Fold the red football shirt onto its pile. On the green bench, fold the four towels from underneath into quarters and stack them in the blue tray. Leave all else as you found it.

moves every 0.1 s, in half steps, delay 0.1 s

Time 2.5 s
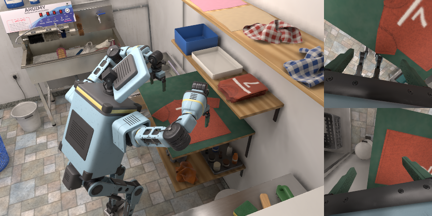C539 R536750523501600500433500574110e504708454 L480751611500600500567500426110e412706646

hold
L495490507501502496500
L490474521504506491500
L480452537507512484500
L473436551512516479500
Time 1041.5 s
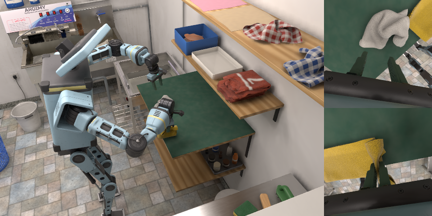C539 R492786544498600507529508405008e454741473 L479766633513599504432512427049e409708674

hold
hold
hold
hold
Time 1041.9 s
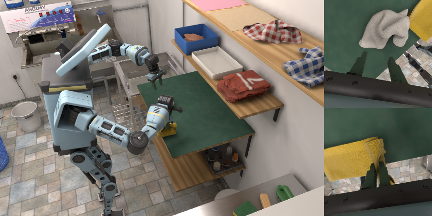C539 R491784547498600505529506404008e456740477 L479767633513599504432512427049e409708674

hold
R492492526493500497500 L501502504502508500500
R483484551489500496500 L504504507504516501500
R480482566487500495500 L505506513504526501500
R480488566487500495500e517484568 L505508515504534501500
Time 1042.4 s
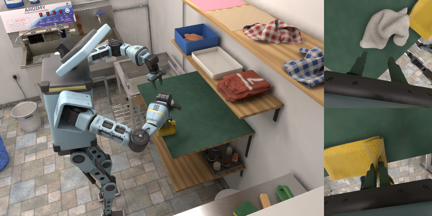C539 R490783552499600502529502404008e458739483 L480767633513599505428513432049e409708674

R480494564487500497500e517476568 L505508515504538501500
R481500560487500497500e515470566 L505508515506538501500
R482508555487500495500e511472565 L506508517506536501500
R483510553487500495500e505482567 L506506517506536501500
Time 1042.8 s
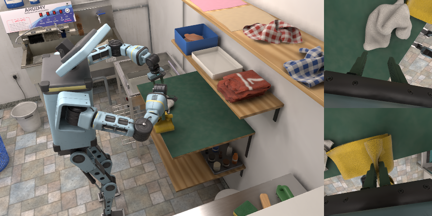C539 R486781566502600492529492405007e462735497 L481769637514599504412514454049e408709675

R484514549487500497500e499492568 L506508517506538501500
R487518544487500497500e498490562 L506510517506538501500
R490520537487500495500e497484558 L505506515506536501500
R491522531487500495500e493490553 L505506515506536501500
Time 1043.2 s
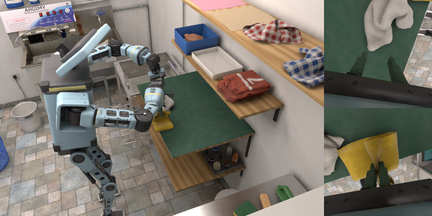C539 R482784576505598483529482406007e462732511 L482770640515599505403515481049e408709676

R491522525489500496500 L505506515506538501500
R494522520489500496500 L505508515506538501500
R495522515489500496500 L507508515506536501500
R496518511491500496500 L508508517504536501500
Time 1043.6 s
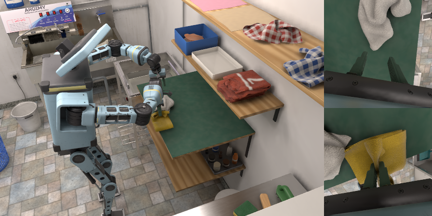C539 R481789582508596474528473408007e460731522 L483772644515599505402515509049e407710676

R497512505 L506508517504538501500
L505508515506538501500
L505506515506536501500e500496500
L505508515506536501500
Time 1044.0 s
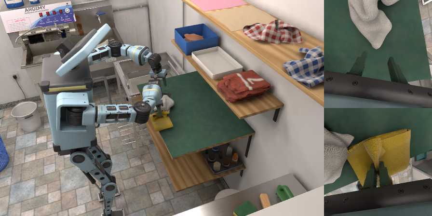C539 R480792584509595470527469409007e459732525 L485773647516599505408513537049e407711677

L505506515506536501500
L505510515507536503500
L505506513504530501500
L504504509502522500500
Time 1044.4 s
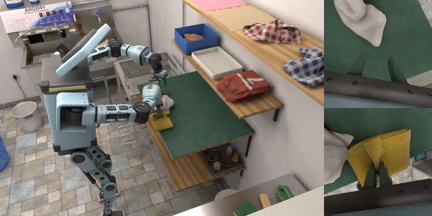C539 R480792584509595471527469409007e459732525 L486775651516599505421510561049e406711677

L501502506502510500500
hold
hold
L500500500500500500500
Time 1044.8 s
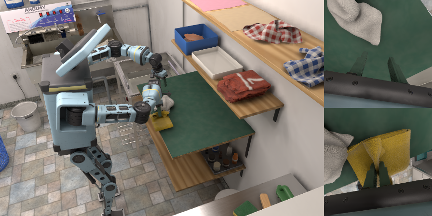C539 R480792584509595471527469409007e459732525 L486776652517598505428509568049e406711677

R500500502
R501504504
R502508508
R502510510
R502508510500500502510
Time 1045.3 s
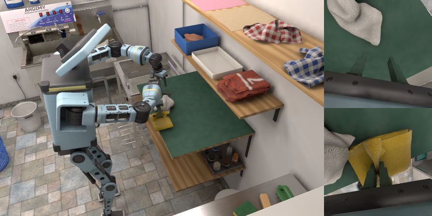C539 R480793584509595471527469409007e458732526 L486775652517598505428509568049e406711677

R500506510507498503500
R496502511515500505524
R495500513522500505500
R495502515524500507514
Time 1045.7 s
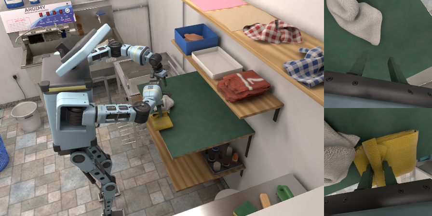C539 R480794587507597476528475407031e458733526 L486776652517599505428509568049e406711677

R495506515526500508500
R495508515526500508511
R497506513525500509500
R496502511522500507500
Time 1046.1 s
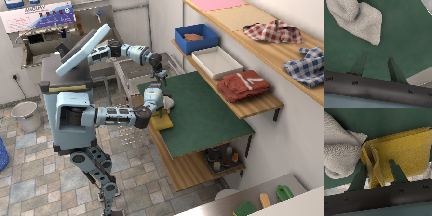C539 R479795590502600495529494404056e459736519 L486776652517598505428509568049e406711677

R497502507
R498504502504500501500
R498502509
R495502515
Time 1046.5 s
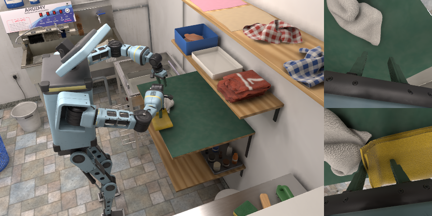C539 R479795592499600505529505404056e459738515 L486775652517598505428509568049e406711677

R494500520
R494500520
R494500518
R494500520
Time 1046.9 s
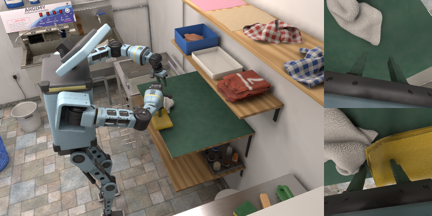C539 R478796595499600505529505404056e458738519 L486776652517598505428509568049e406711677

R494500520
R494498518
R496488511
R498476502
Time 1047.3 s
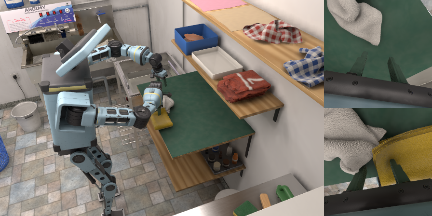C539 R476795599499600505529505404056e458737523 L486776652517599505428509568049e406711677

R500462500
R500456498
R500470500
R500490500 L500500500
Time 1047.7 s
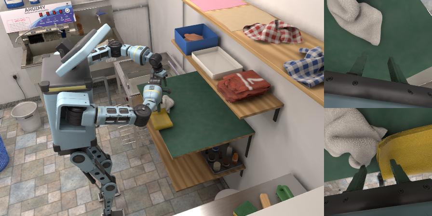C539 R476788600499600505529505404056e459734522 L486775652517598505428509568049e406711677

hold
hold
R501490496 L502506498498500502500
R504478489 L501516494
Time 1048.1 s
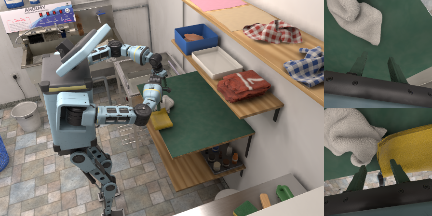C539 R476787600499600505529505404056e459734522 L486776652516599505428509568049e406711677

R508470480504498499500 L502528489497498507500
R508470474508496498500 L503536485496498509500
R511474467512496497500 L503540485494498510500
R512476464518496496497 L503538485494498508497
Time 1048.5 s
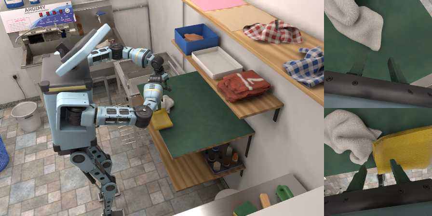C539 R478780595500600509531509405056e461732517 L487782649511599502426507567049e409715674

R514480464520494496500 L501538487494498510500
R514482462520494496500 L501538487496498509500
R514484462520494498500 L502538489495498507500
R514484462520494498500 L502538491e510514481
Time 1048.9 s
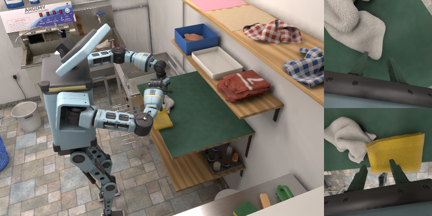C539 R481776587503597523535521409053e462733502 L487790647504600498425504566046e412720669

R514484462520494496500 L501538496498500502500e507514486
R514484462520494496497 L500538498e506518488
R511490469516494496500 L498534498
R509488477512496497500 L502520500
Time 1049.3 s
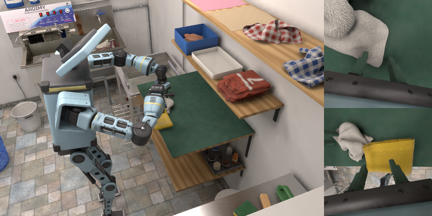C539 R484773579504593537540533414050e461735487 L487799646503600497425504566046e413724665

L500514502
hold
R500500502
hold
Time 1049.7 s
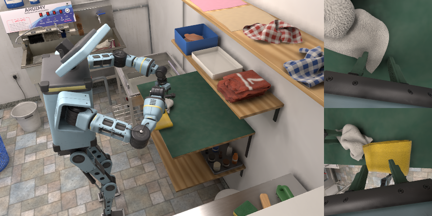C539 R484772577504591541541535416050e459735482 L487800646503600497425505566046e413725665

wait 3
R502500502
hold
R504500501
hold
hold
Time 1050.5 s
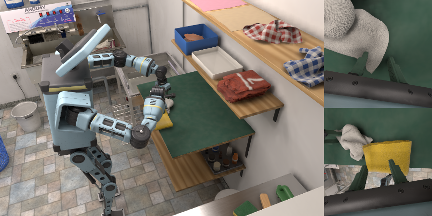C539 R484772577504591540541535416050e460735483 L487800646504600497425505566046e413725665

R500500502
L500506502502500502495
L502506500
L502506500500498502494
L502506500500498500500
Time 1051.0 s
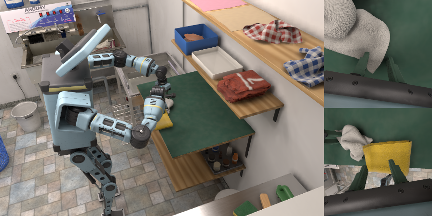C539 R485772577504591541541535416050e460735483 L488800645504600497425505566041e414725665

L502506500500500500494
L504506499
L504506499500500500494
L503504497
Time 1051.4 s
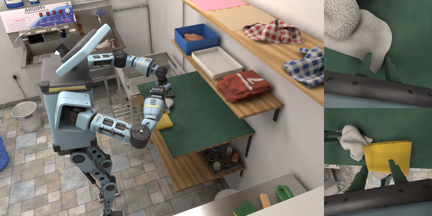C539 R484772577504591541541535416050e460735483 L489800645504600496425506566030e414725664

L503504497500498500494
hold
L503504497498500498495
L505504497497500497500
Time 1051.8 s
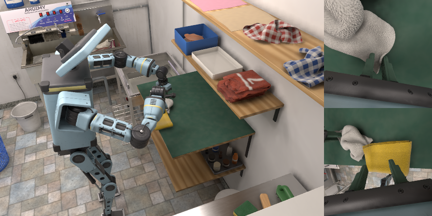C539 R484772577504591541541535416050e460735483 L489800644505600496425507565018e414725663

L505504497498500498493
L507504494498500498494
L505506495
L503506495500500500500
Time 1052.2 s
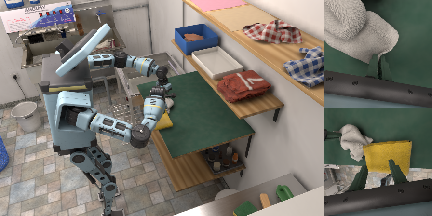C539 R485772577504591541541535416050e460735483 L491800643507600494425509565005e414726663

hold
hold
L503496497
L502486498
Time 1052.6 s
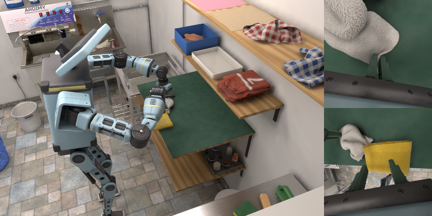C539 R484772577504591540541535416050e460735483 L491800643507600494425509565005e414726663

L502472500
L501460504500500500495
L499454504500496500500
L497456503500492500500
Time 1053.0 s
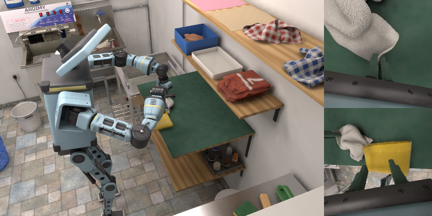C539 R485772577504591541541535416050e460735483 L491794643507600494425509566003e414723664

L498458502502486498500
L498458502502480498500e493470516
L498456502500478498500
L498456502500478498500
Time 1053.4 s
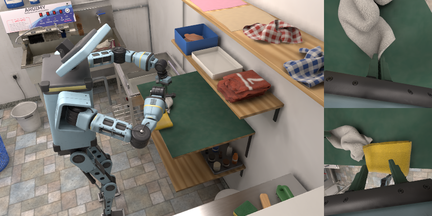C539 R485772577504591541541535416050e460735483 L491785643509599495419510558003e413718668

L498458502502476498500
L498458502502476498500
L498456502502478498500
L498456502502478498500
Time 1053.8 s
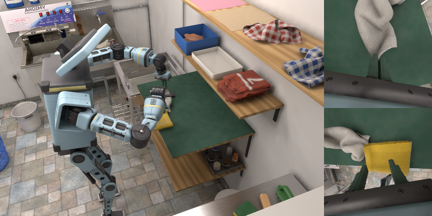C539 R485772577504591541541535416050e460735483 L490775644512599498411512543003e412713670

L498458502502476498500
L498458502501476496500
L498456502501478496500e495472505
L498456502500478498500e497470503
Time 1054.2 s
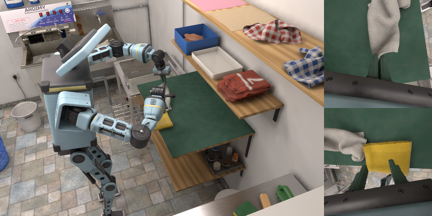C539 R485772577504591541541535416050e460735483 L490766644514599501405514527003e411708672

L498458502500478498500
L498462502502478498500
L500464502502482498500
L498474502500486498500
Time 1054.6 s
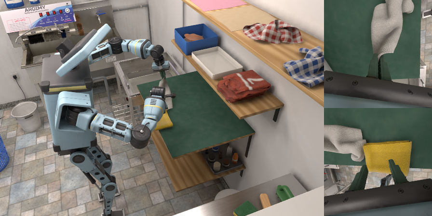C539 R485772577504591540541535416050e460735483 L490756645516599504402516512003e410702673

hold
L500498500
hold
hold
